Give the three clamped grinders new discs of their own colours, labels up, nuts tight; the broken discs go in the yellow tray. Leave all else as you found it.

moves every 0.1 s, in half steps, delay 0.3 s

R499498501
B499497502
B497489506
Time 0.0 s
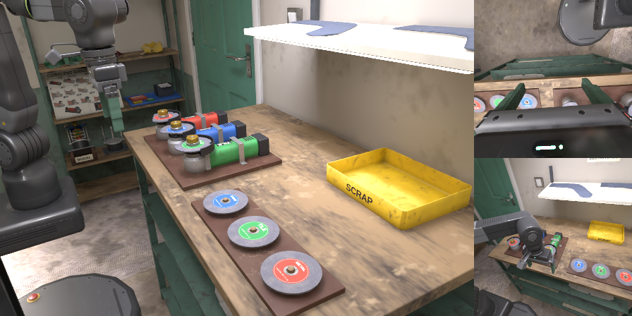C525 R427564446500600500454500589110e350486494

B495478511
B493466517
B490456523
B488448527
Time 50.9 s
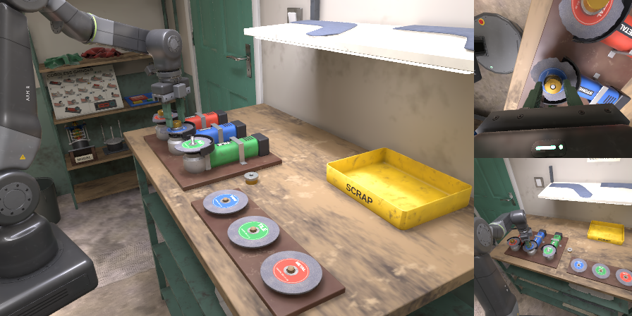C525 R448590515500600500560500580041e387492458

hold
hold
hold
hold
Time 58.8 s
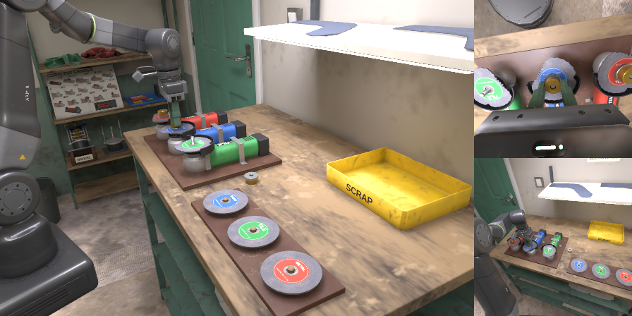C525 R448590515500600500443500582029e387492458

R499500499500388500500
R499500499500388500500
R499500499500388500500
R499500499500388500500
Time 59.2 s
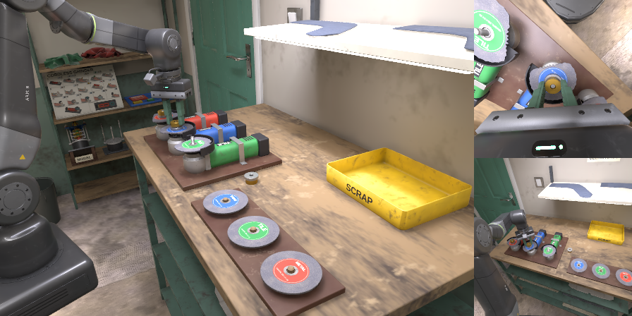C525 R448590515500600500401500514029e387492458

R499500499500388500500
R499500499500388500500
R499500499500388500500
R499500499500388500500
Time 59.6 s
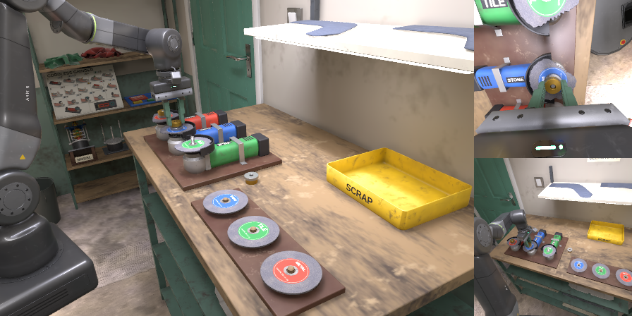C525 R448590515500600500422500437029e387492458

R499500499500388500500
R499500499501388499500
R499500499501388499500
R499500499500396500500
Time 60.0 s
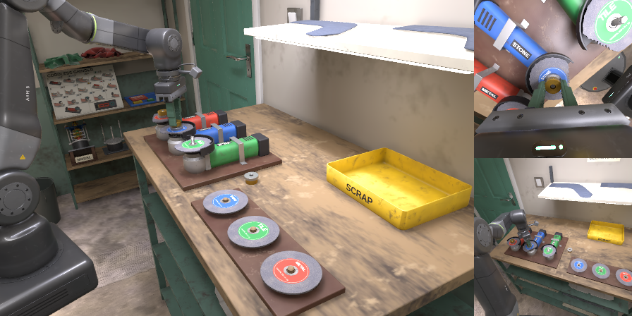C525 R448590515500600500493500400029e387492458

R499500499500434500500
hold
R499500499500496500500
hold
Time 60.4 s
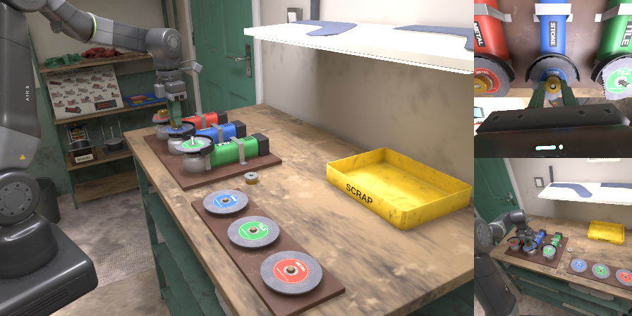C525 R448590515500600500564500423029e387492458

hold
R499500499500500500512
hold
hold
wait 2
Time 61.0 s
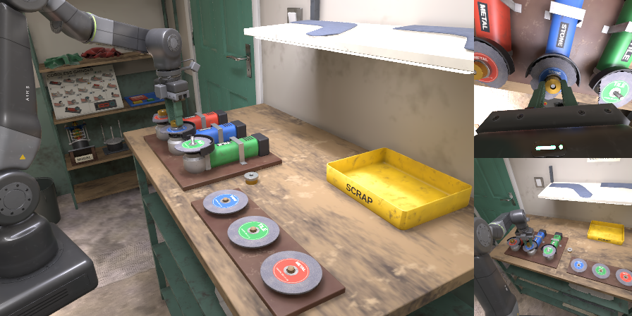C525 R448590515500600500567500426029e387492458

R499498499
R499498499500508500500
R499498499500546500500
R499498499500586500500
R499498499501606499500
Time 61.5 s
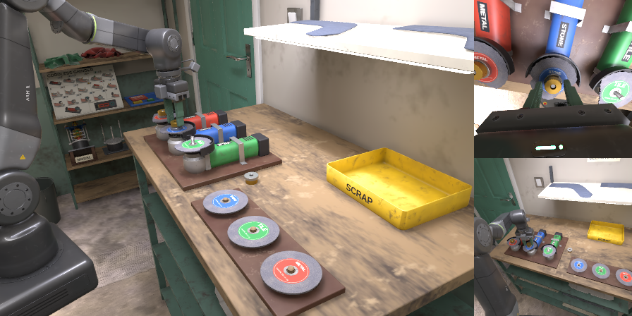C525 R448590515500600500567500426041e387492458

R499498499501612499500
R499498499500612500500
R499498499500612500500
R500500497500612500500
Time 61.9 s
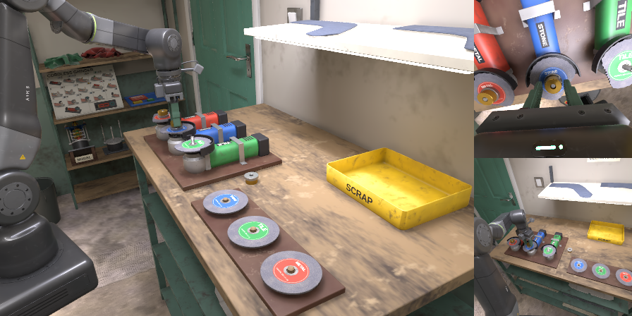C525 R448590515500600500511500401041e387492457

R499500499500612500500
R499498499500612500500
R499498499500612500500
R499498499500612500500
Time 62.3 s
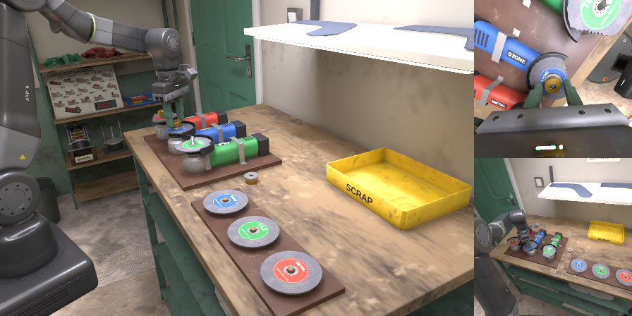C525 R448590515500600500435500424041e387492458

R499500499500612500500
R499500499500610500500
R499498499500610500500
R500498497500612500500
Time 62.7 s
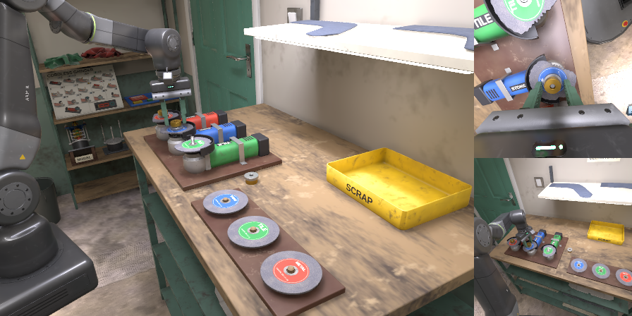C525 R448590515500600500400500497041e387492458

R500498497500612500500
R499500499500612500500
R499500499501612499500
R499498499501612499500
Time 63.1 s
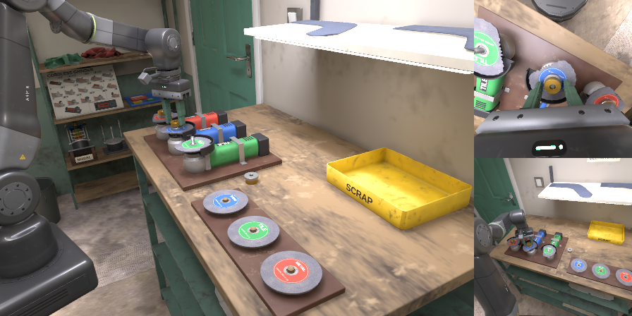C525 R448590515500600500429500571041e387492458

R499498499501612501500
R499498499501612501500
R499498499500604500460
R499498499500566500500
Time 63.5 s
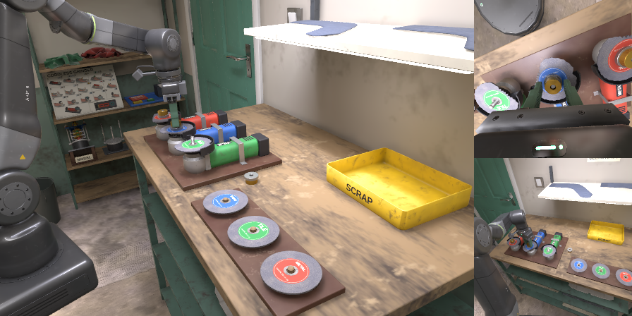C525 R448590515500600500504500600041e387492458

hold
R501500499500504500500
hold
hold
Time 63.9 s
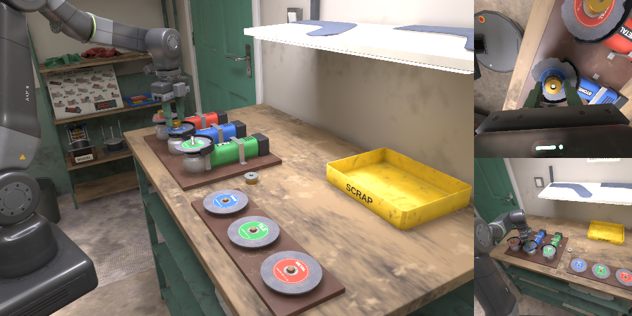C525 R448590515500600500559500580041e387492458

R499500499500492500500
R499498499500454500500
R499498499500412500500
R499498499500392500500
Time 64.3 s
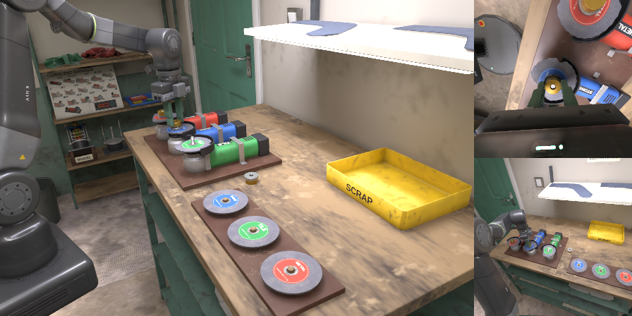C525 R448590515500600500558500581031e387492458

R499498499500390500500
R499498499501388499500
R499498499501388499500
R500498500500388500500
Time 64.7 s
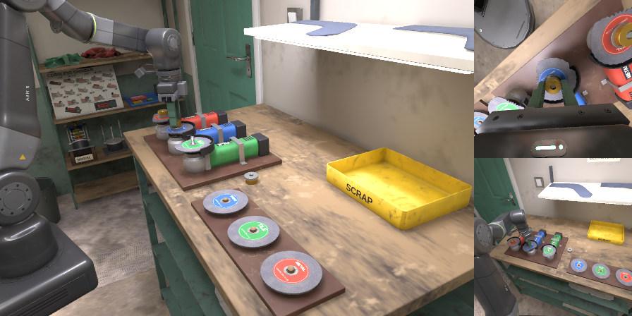C525 R448590515500600500491500600031e387492458

R500498500500388500500
R500498500500388500500
R500498500500388500500
R500498500500388500500
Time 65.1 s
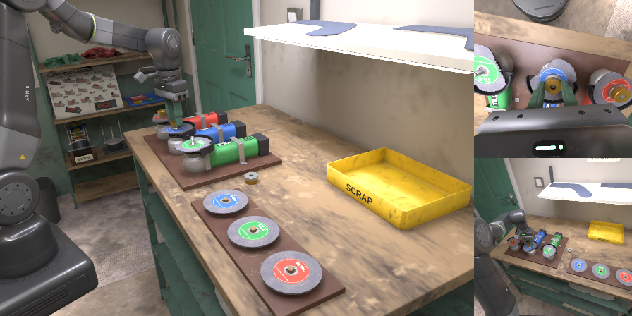C525 R448590515500600500421500561031e387492458

R497498500500388500500
R497498500500388500500
R497498500501388501500
R497498500501388501500
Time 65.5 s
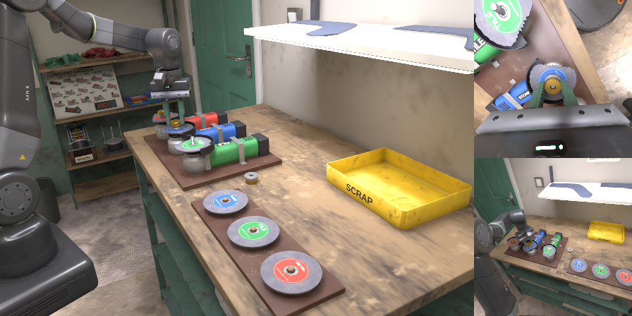C525 R448590515500600500401500484031e387492458

R497498500500388500500
R497498500500388500500
R497498500500388500500
R496498499500388500500
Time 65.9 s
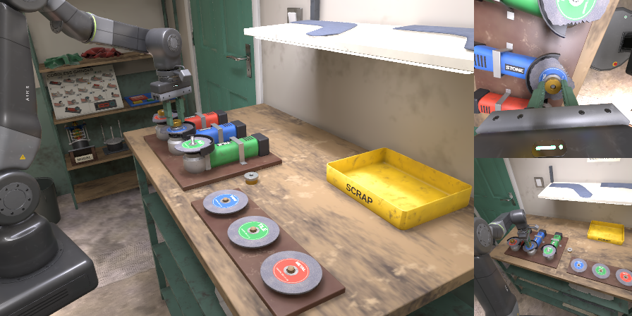C525 R449590515500600500445500417031e387492458

R496496499500388500500
R496494499500388500500
R496492499500396500500
R497494497500434500500
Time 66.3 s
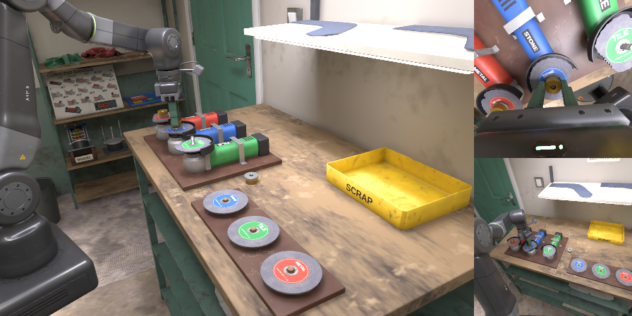C525 R449589515500600500523500403031e387492457

R499496499
hold
R499498499499500501500
hold
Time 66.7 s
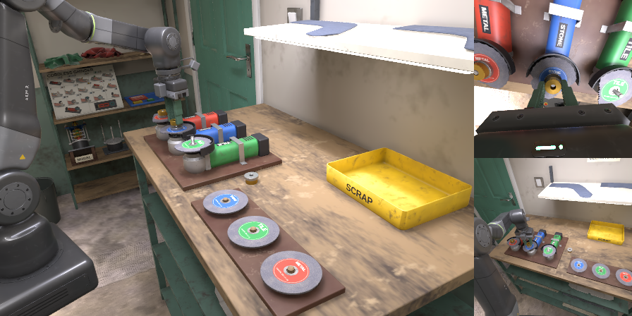C525 R448589515501600500567500426031e387491457

hold
R497482497
R503470497501508499500
R517472494501534499500
